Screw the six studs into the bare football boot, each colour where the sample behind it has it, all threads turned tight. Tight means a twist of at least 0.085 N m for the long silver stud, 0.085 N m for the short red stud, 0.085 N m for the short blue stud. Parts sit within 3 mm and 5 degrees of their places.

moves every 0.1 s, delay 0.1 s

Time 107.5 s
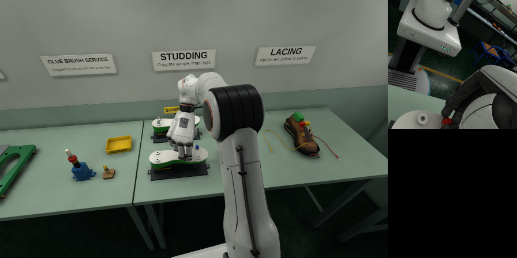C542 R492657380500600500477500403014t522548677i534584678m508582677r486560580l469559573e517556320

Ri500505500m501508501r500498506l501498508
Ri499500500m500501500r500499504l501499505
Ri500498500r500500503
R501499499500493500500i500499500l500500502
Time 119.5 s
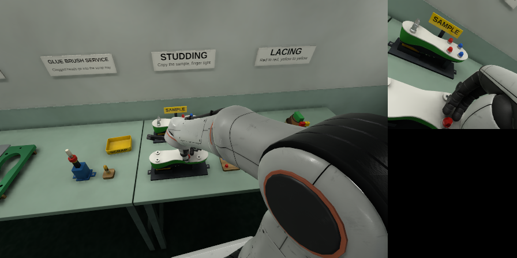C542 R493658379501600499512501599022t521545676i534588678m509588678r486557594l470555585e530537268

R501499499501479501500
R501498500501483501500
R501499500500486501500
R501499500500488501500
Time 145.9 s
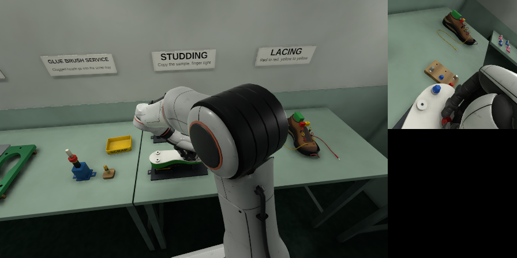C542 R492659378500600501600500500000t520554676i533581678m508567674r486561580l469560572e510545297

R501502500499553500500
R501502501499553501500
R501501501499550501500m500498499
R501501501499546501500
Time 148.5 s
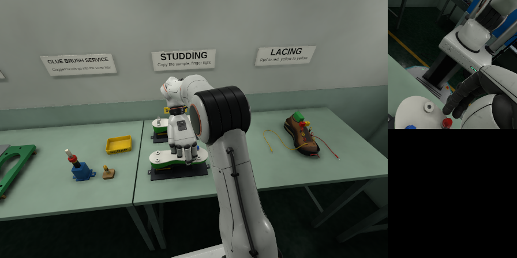C542 R492658379500600500526500404023t521545676i534588678m509591679r486558589l469556581e511557319

Rr500500503l500500502
Rm500499500r500500503l500500502
R501499499500499500500m500499500l500500502
R501499499500490500500r500499502
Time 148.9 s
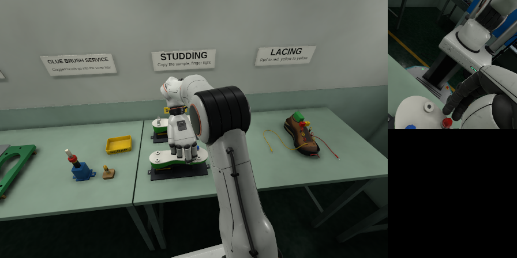C542 R492658379500600500527500404022t521545677i534588678m509589678r486558593l469556583e511557319

R500499499500478500500l501499501
R500499498500464500500
R500499498500452500500
R500499498500446499500
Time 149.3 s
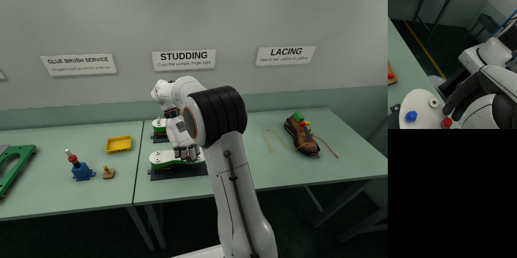C542 R492658379499600500571500429022t521545677i534588678m509588678r486557594l470555584e507554313

R500499498501445499500
R501499497501447500500
R501499496500449500500
R501500497500461499500
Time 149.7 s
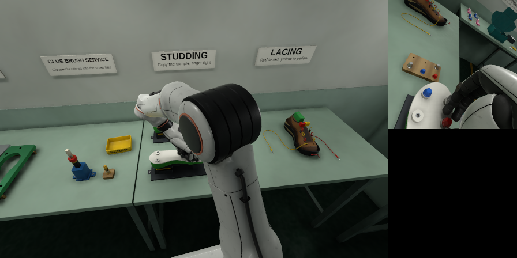C542 R492659378499600499600501501022t521545677i534588678m509588678r486557594l470555584e510545297

R501499498501475499500t500504500i500496500m500497500
R501499499501487500500t500506500i500494500m500495500
Rt500506500i500494500m500495500
Rt500506500i500494500m500495500
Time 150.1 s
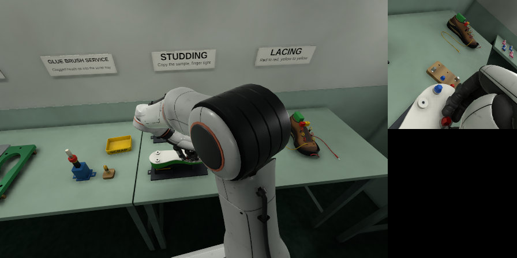C542 R492659378500600499597500526012t521550677i534583679m509584678r486557594l470555584e513542292

Rt500506499i500499499m500495500
Rt500501499m500495500
Rm500495500
Rm500495500
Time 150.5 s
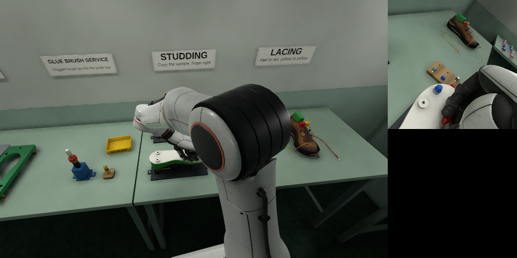C542 R492659378500600500597500525008t521551677i534583678m509578678r486557594l470555584e513542292

Rt501505499i499497499m500499499
Rt501513496i499494498m499497497r500501496l500501497
Rt502519494i498491497m499494496r500500496l501501496
Rt501512496i499494498m500497498r500500496
Rt502514496i498492498m500498499r500500496l501501496
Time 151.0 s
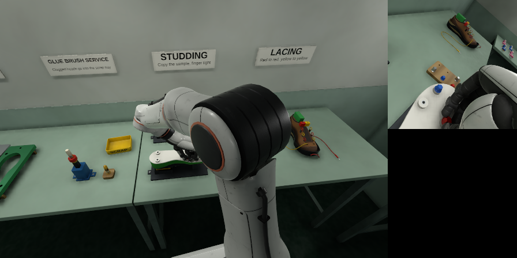C542 R492659378500600500597500525003t521554676i534583678m508574676r486557591l470556581e513542292

Rt502516495i498491497m500498499r500500496
Rt502519493i498489496m500496498r500500496l500501497
Rt502521492i498488496m500495498r499501496l500501497
Rt503524491i497487495m499494497r499501496l500501497
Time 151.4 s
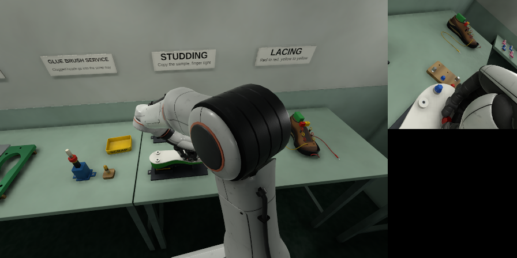C542 R492659378500600500597500525002t521554676i534582678m509574676r486557586l470557577e513542292

R502499500500501500500t503525490i497487495m499493497r500501496l500501497
R502499500500509500500i497486495m499494497r500501497l500501497
R502500500500520500500r500502497
R501501500500534500500
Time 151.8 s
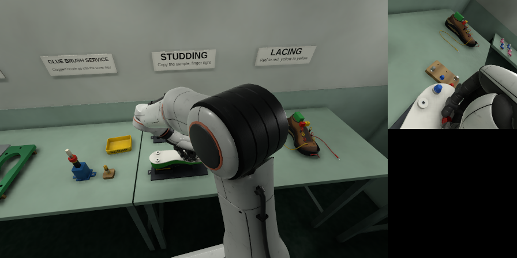C542 R492659378500600500599500516000t520555675i534582678m508572675r486558581l469559573e511544295

R501501500500546500500
R501501501500551500500t506523491m500497499r499502499
R501501501499552500500t507524492i496485495m500496499
R501501500499550501500
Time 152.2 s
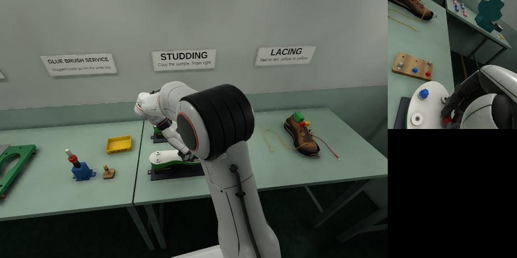C542 R492659378501600501587500451000t518557675i535581678m508572675r486560580l469559573e506552310

R502500500500545501500
R502500500500537501500
R501500500500529501500t508522491i496483493
R501500500500520502500
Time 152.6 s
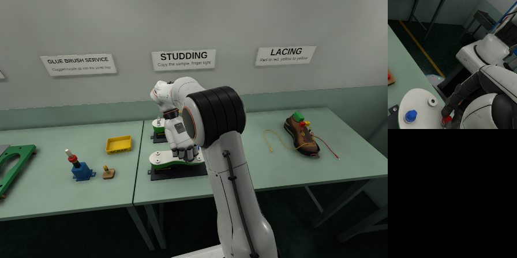C542 R492659378501600500542500409000t518558675i534583678m508572676r485561580l469559573e509557318

R501500500500513502500
R501500499500506501500
hold
R500500499
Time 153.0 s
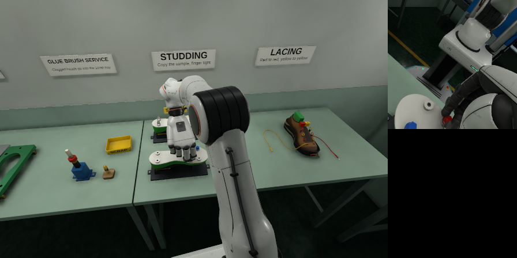C542 R492659378500600500526500404000t518558675i534583678m508572676r485561580l469559573e511557319

Rt509522491i496482493
Rt507517494i497486495m500497499
R501498499t502506498i499495498m500499499
R501497499t500499500i500501500m500501500
R502496500t500499500
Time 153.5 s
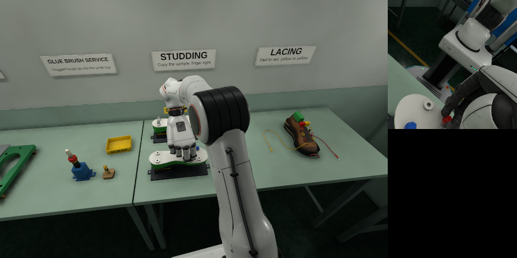C542 R492659378500600500527500404000t518556675i535583678m508572676r485561580l469559573e511557319

R503496500t500499500i499502500m500502500
Rt500499500i499502500m500503500
R503498499t500494500i500506500m500510501r500499502l500499502
Rt502490500i500506500m501516502r500498506l500500504
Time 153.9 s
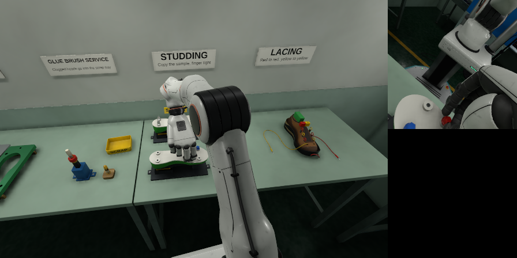C542 R492658379500600500526500404006t518554676i534587678m508575675r485560580l469559573e511557319

Rt503492501i500504500m501518503r500498505l500498504
Ri499500500m501513502r500498509l502496505
Ri499497500m500502501l501497505
Rm500497500r500499506l501500503
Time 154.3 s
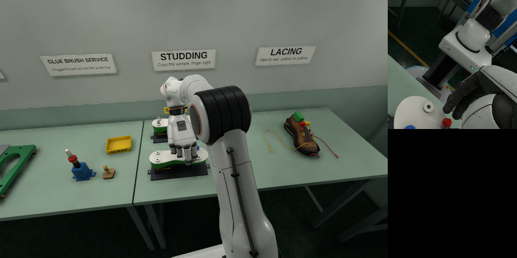C542 R492658379500600500527500404024t521545677i534590678m509592678r486557590l469555580e511557319

Rm500496500r500500503l501500502
Rr500500503l501500502
Rm500499500l500500503
R501499499500499500500l500500503
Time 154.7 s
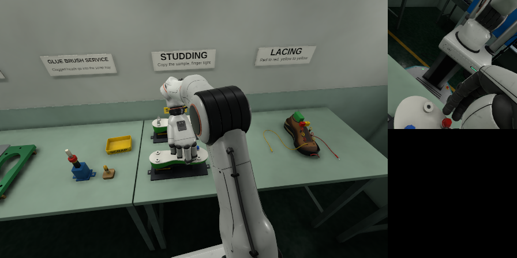C542 R492658379500600500527500404021t521545677i533588678m509588678r486557593l470555583e511557319

R501499499500492500500
R501499499500482500500
R500500499500469500500
R500500499500459500500
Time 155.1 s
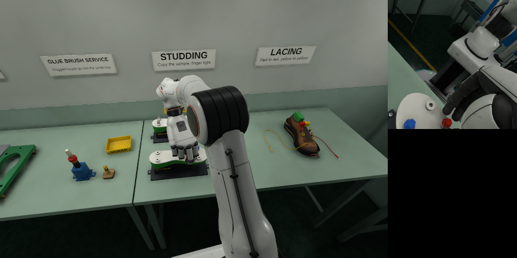C542 R492658379500600500552500414021t521545677i533588678m509588678r486557594l469555584e509556316

R500499499500454499500
R501498499500452499500
R501499499500452499500
R501499499501451500500
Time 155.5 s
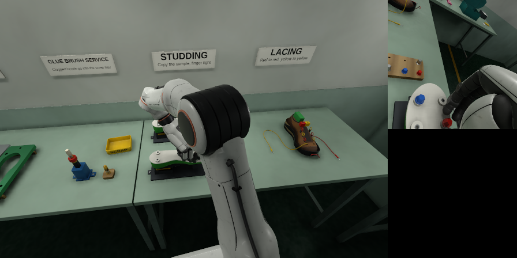C542 R492658379500600499595500469021t521545677i533588678m509588678r486557594l469555584e507549305

R500498498501451500500
R501498498501451500500
R501499498501451500500
R502500497501452500500
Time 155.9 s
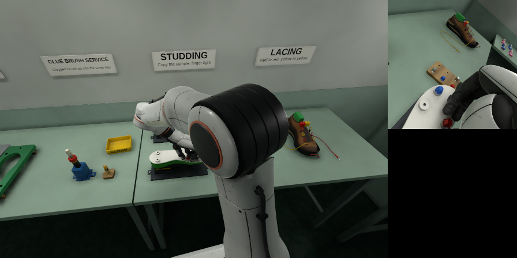C542 R492659379500600499591501542021t521545677i533588678m509588678r486557594l469555585e515541288

R503500497501454500500
R503500497501458500500
R502499498501468501500
R502499499501480501500t501503500i500496500m500497500
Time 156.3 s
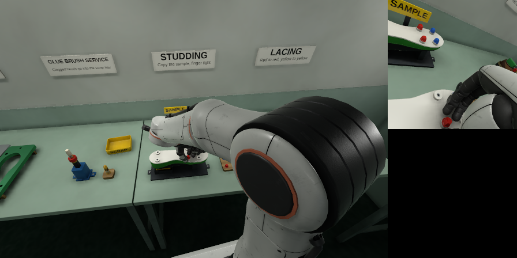C542 R493659378501600499550501587021t521545677i533588678m509588678r486557594l469555585e525537275

R501499500501490501500t501505500i500494500m500495500
Rt500505500i500494500m500495500
R501499499t500505500i500494500m500495500
Rt500504500i500498500m500495500
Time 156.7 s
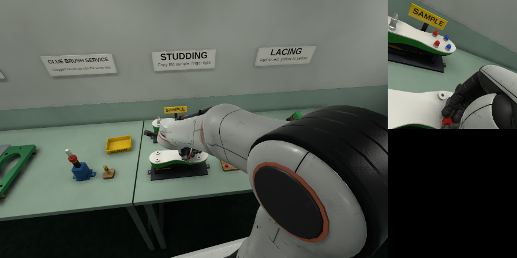C542 R493659378500600500542500591010t521551677i534582679m509583678r486557594l469555585e527537272

Rt500505500i500499499m500495500
Rt500499500m500495500
Rm500495500
R501500500t500507498i499495499m500498499r500500499
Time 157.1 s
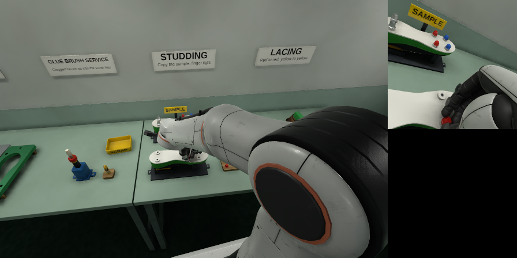C542 R493659378500600500542500591008t521551677i534583678m509577678r486557594l469555585e527537272

Rt501518494i498490497m500495496r500500496l501501497
Rt502522493i498489497m500494496l501501496
Ri498489496m499493496r500500496
Rt502519494r500500496l501501496
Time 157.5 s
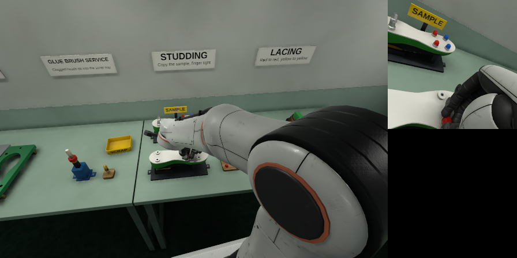C542 R493659378500600500542500591003t522554676i534582679m509575676r486557590l470556581e527537272

Ri497488496r500500496
Rt502519493i497487495m500497498r500501496l501501497
R501499500500501500500t502522492i497485495m500496498r500501496l500501497
R501500500500508500500t503525490i497484494m500495498r500501496l500501497
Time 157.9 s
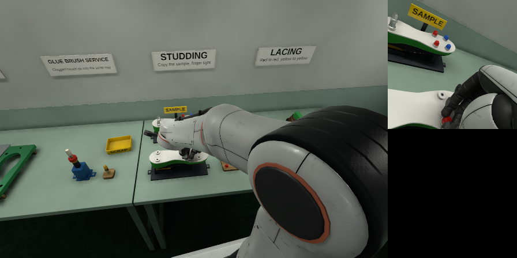C542 R493659378500600500543500590001t521555676i534582678m508573675r486558585l470558577e527537272

R501501500500517500500t503526490i496483494r500501496l500501497
R501501500500531500500r500501497l500501497
R501502500499542499500r499501497
R500502500499547499500
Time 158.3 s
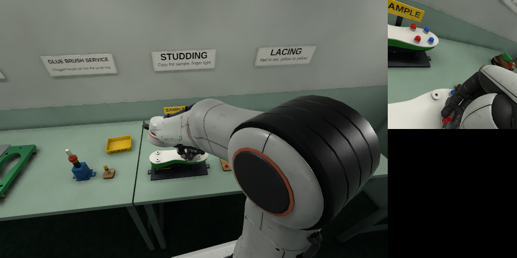C542 R493659378499600501576500565000t519556676i534581679m508572675r486559581l469559573e520539281

R500502500499548500500t506525490m500497498r499502499
R501501499499544500500
R501501499499539500500
R501501499498532500500
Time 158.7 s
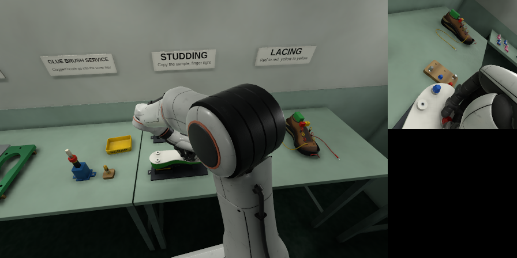C542 R492659378500600501600500504000t520556676i534582679m508572675r485560580l469559573e510544296

R501501499498526500500
R502501499499518500500i496482493m500497499r500501499
R502501499499511500500
hold
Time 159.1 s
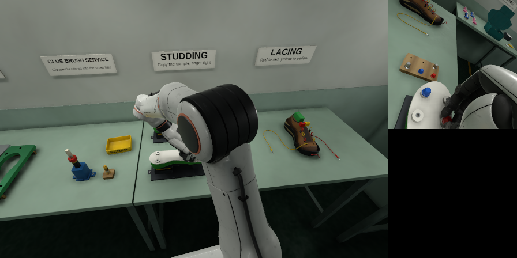C542 R492659378501600500597499476000t520556676i534582679m508572675r486561580l469559573e507548303

R502501499499502501500
hold
hold
R502499499t503513496i498491497m500499500
R502498499t500499500i500499500m500499500
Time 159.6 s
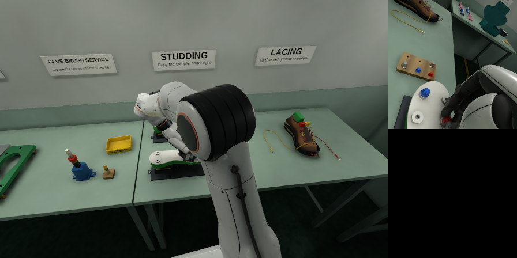C542 R492659378500600500597500474000t520556676i534582679m508572676r486561580l469559573e507549304

R502497500i500501500m500501500
R502496501t500499500i500502500m500502500
R502497501t500500499i499502500m500504500
Rt500499499i500503499m500504500
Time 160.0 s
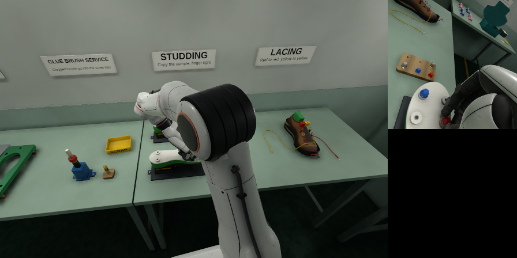C542 R492658378500600499597500474005t519552676i534584679m508574675r486561580l469559573e507548304

R502499500t501493499i500506499m500513501r500497504l501498503
Rt502492500i500504500m501515502r501495505l501496505
Rr500498508l500499506
Rt501498501m501503501r500499505l500499504
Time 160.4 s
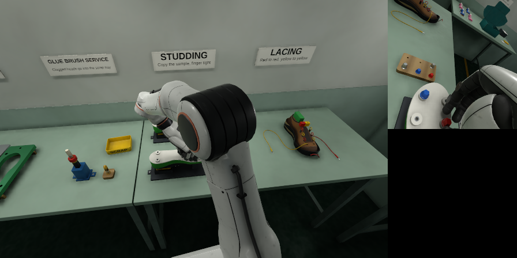C542 R492658379500600499597500474023t521545676i534589678m509589677r486557585l469556577e507548304

R501499499501498500500r500500504
R501499499501492500500r500500503l501500502
R501499499500484500500r500500503l501500502
R501499499500472500500r500500503l501500502
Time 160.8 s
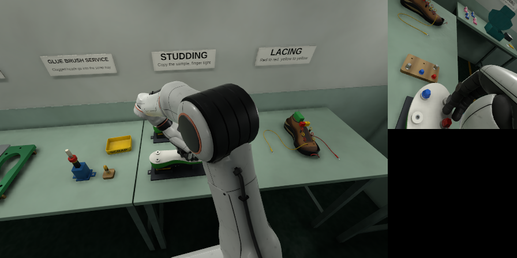C542 R492658379500600500599500486022t521545677i534588679m509588677r486557590l469556581e508547301

R501499499500461500500r500500503l500500502
R501499498500455500500r500500503l500500503
R501500498501454500500
R502500497501456500500
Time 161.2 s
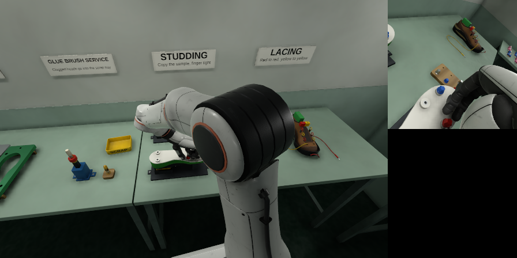C542 R492659379500600499588500548022t521545677i534588679m509588677r486557594l469556584e516540287

R503499497501460500500
R502499498501470501500
R501499499501481501500t500503500i500495499m500498500
R501499500501491500500t500505500i500493499m500496500
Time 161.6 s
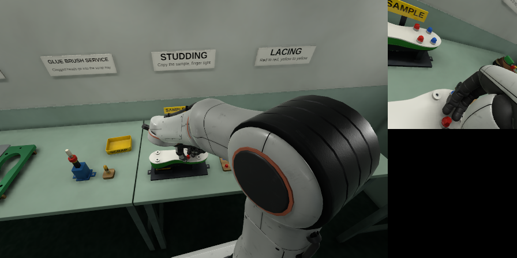C542 R493659378500600499557500582021t521545677i534587678m509588677r486557594l469556584e524538276

hold
Rt500504500i500495500m500496500
Rt500504500i499500500m500496500
Rt500504500m500496500
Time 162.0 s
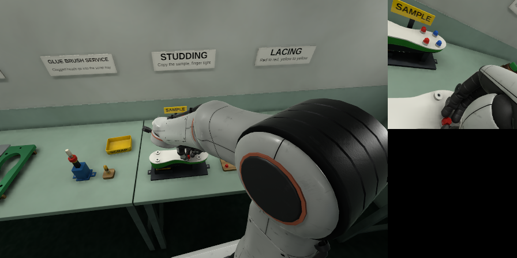C542 R493659379501600500555500583010t521551677i534582678m509582677r486557594l469556584e525537275

Rt500505500m500496501
Rt500499500m500496501
Rt500501500m499500500
Rt501511497i499495499m499496497r500500498l501500499
Rt502522493i499491497m499492495r500500496l501501496
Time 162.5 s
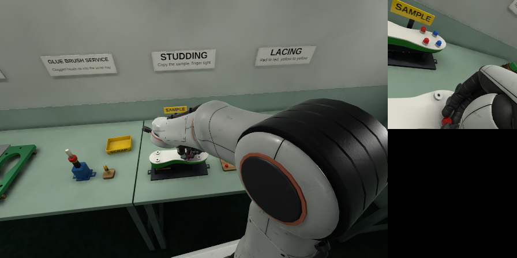C542 R493659379500600500555500583008t521552677i533583678m509579678r486557594l469556584e525537275

Rt502521492i499491497r500500496
Rt502521492i498489496m500494497r500500496l501501496
Rt502522491i497487495m500494497r500500496l501501497
Rt502524491i497486495m500493497r500500496l500501497
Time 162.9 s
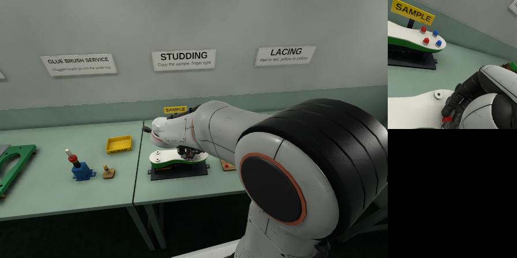C542 R493659378500600500555499583002t522556676i534583678m508575676r486557589l470557579e525537275

Rr500501496l500501497
Rr500501496l500501497
R502500500500502501500m500494497r499501496l500501497
R502500500500510501500
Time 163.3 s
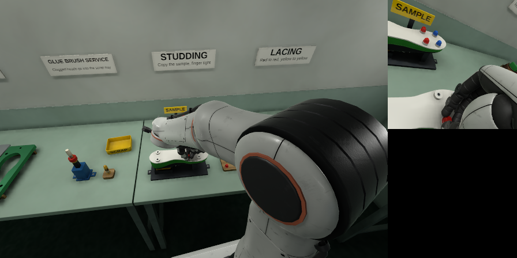C542 R493659378500600500555499583001t522556676i534582678m508575676r486558584l470559575e525537276

R501501500499521500500t502524490r499501497l500501497
R501502500499536500500
R501502500500548500500
R500502500500551500500r500502499
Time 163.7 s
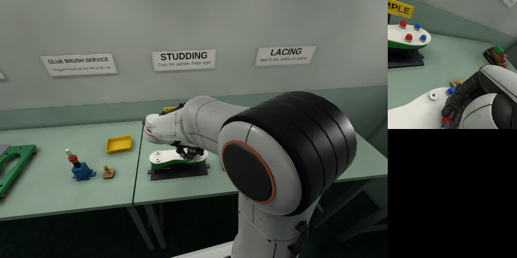C542 R493659378500600500584500554002t522555676i534582678m509575676r486558580l469560572e516540287

R501502500499547500500
R501501501499540500500
R501501501499532500500
R502501500499522500500
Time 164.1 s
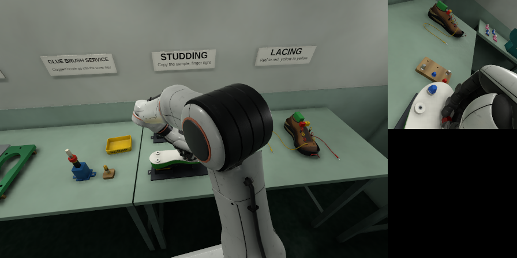C542 R492659378500600501600500492001t522556676i534582678m509575676r486560580l469560572e508547301

R502501500499513501500
R502501499500507501500
hold
hold
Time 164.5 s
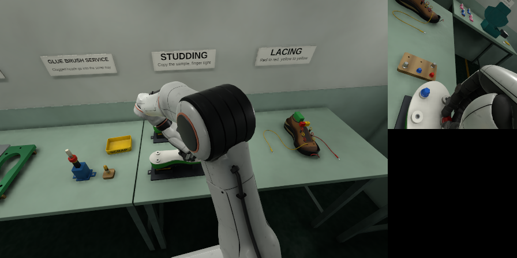C542 R492659378500600500597500474001t522556676i534582678m509575676r486560580l469560572e507549304

R502500499t501518493i498489496m500496498r500501500
R502498499t500506498i499496499m500499499
R503497501t500499500i500501500m500501500r500499500
R503497502t500499500i500502500m500502500r500499500
Rt500499500i500502500
Rt500499499i500503500m500504500
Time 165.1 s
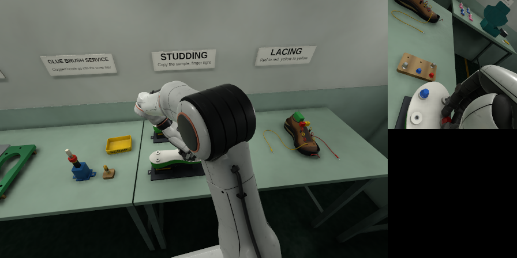C542 R492659379500600500597500474006t522552676i534584678m509575675r486559580l469560572e507549304

R502498500t500495499i500505500m500509501r500500502l500499502
Rt500493500m500513502r500497504
Ri499502500m500511502r500498508l501497507
Rm500504502l501498504
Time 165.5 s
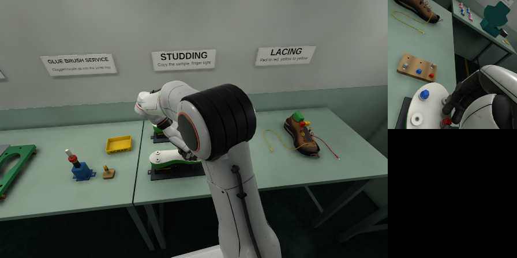C542 R492658379500600500597500474019t522547676i534588678m509586677r486558583l469559574e507548304

Rr500500504l501498507
R501496499t499500500r500500503l501499506
R501492499r500500503l501499506
R501489499r500500503l500500503
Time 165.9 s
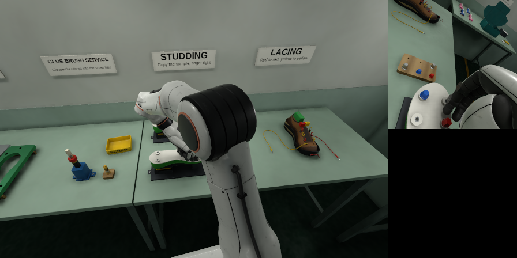C542 R492657379500600500597500474022t521545676i533588678m509588678r486557589l470556583e508548303

R502487500500499500500r500500503l500500501
R510485501500497500500r500500503
R522484502500493500500
R539488505500482500500
